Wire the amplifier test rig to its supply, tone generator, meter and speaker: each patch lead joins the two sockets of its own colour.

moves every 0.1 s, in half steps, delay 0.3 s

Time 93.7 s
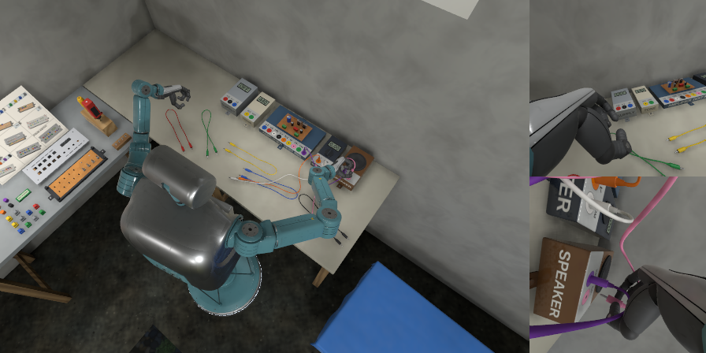C563 R592851434587546483525488596000t518535607i520556608m507545563e546795354 L397813506544587477453500412009t517470606i518436608m506457574e350819444

hold
hold
hold
hold
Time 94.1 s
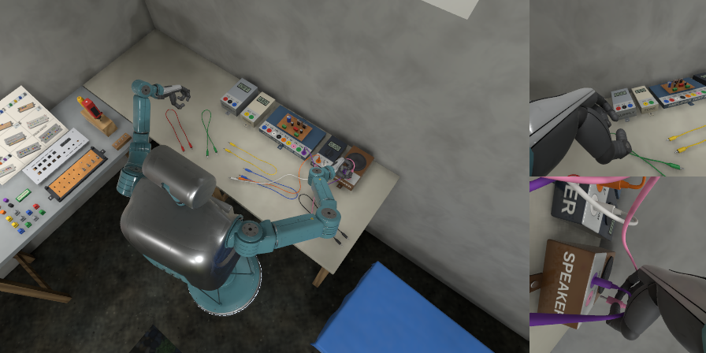C563 R591851433587546483525488596000t518535607i519556608m507545562e546796354 L397813506544587477453500412009t517470606i518436608m506457574e350819444

hold
hold
R499508496503500500500
R496516493505502503500
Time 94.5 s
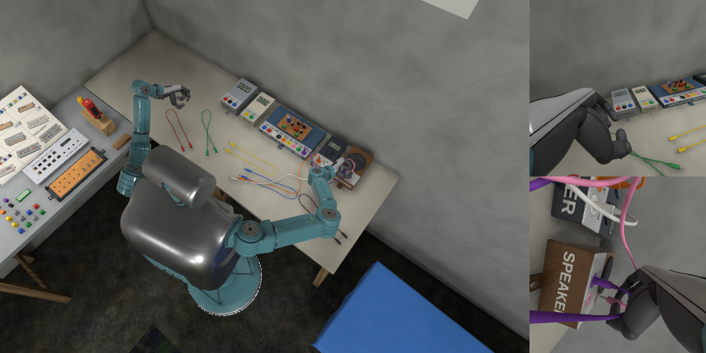C563 R591851433587546483525488596001t518535607i519556608m507545562e547795354 L397813506544587477453500412009t517470606i518436608m506457574e350819444

R492514488504502502500
R491506487
R492502488
R495502494
